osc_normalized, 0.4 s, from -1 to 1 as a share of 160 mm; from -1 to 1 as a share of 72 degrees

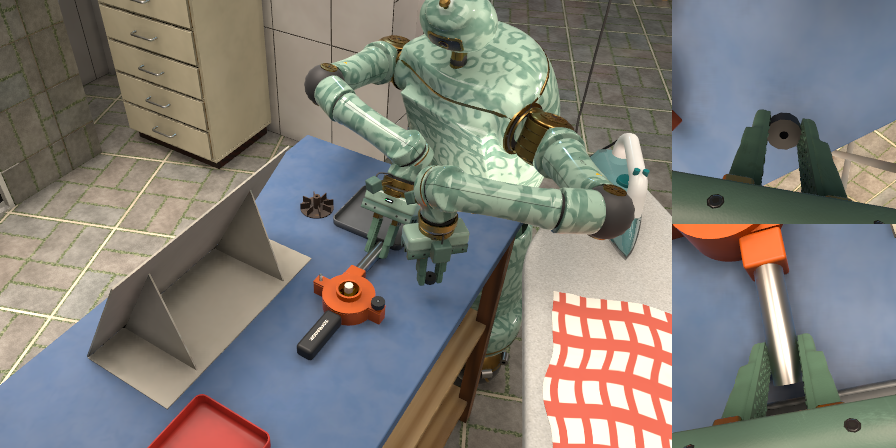R 563 176 840, 53 19 -83, 33 -94 0, 24. L 556 319 872, 1 1 -100, -90 45 0, 23. Base. Camera 1200 868 1722, -46 -60 -66, -79 61 0

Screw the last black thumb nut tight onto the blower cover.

[0.000, 0.000, 0.000, 0.000, 0.000, 0.000, 1.00, 0.353, -0.287, 0.199, -0.001, -0.008, 0.580, 0.99, 0.000, 0.000, 0.000]
